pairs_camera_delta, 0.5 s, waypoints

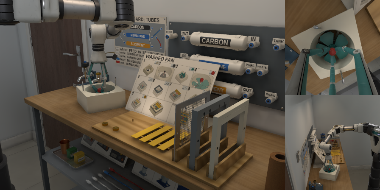R -219 -29 1431, 0 95 32, -44 28 -85, 21, tips 0 -16 199, 14 8 199, -16 9 199. Base. Camera 513, -1 -95 -32

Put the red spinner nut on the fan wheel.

position x=-2 y=+1 z=-2 rotation rx=+0.6 ry=+66.6 rz=+22.7 grip=-15 thumb thumb_x=+0 thumb_y=+10 thumb_z=-3 index index_x=-14 index_y=-4 index_z=-5 middle middle_x=+15 middle_y=-8 middle_z=-5
